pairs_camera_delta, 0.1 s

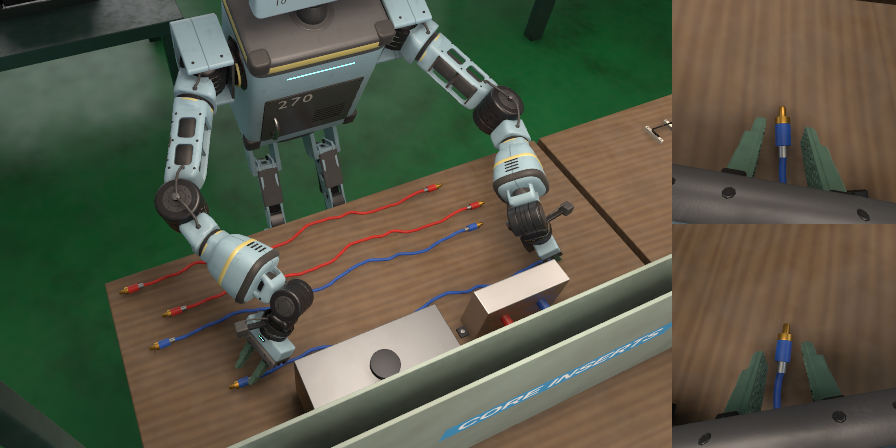R -189 314 1188, -49 78 39, -66 -62 42, 36. L 546 67 1400, 56 38 74, 21 80 -57, 37. Base. Camera 2015, 3 -59 -81

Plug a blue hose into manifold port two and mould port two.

R: position x=-8 y=+18 z=+13 rotation rx=-0.2 ry=-0.1 rz=-0.1 | L: position x=+1 y=+12 z=+16 rotation rx=-0.1 ry=-0.1 rz=+0.1 grip=-3 | base forward=+0 left=+0 turn_left=+0.0
